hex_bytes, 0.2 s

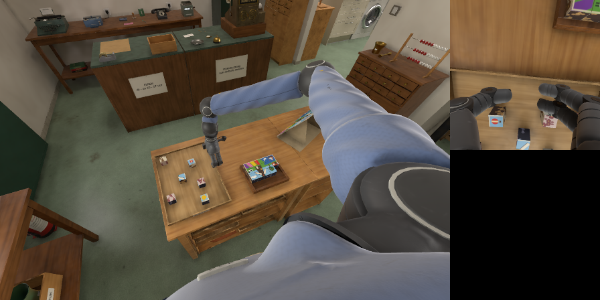R -71 863 642, 0 100 0, 41 0 -91, 44, tips 0 -34 158, 15 33 160, -15 33 160. Base. Head -28 50. Camera 959, 0 77 64, 100 0 0

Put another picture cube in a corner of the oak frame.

59B6758317F47E47E3B51800800800800800800800800800800800800800800
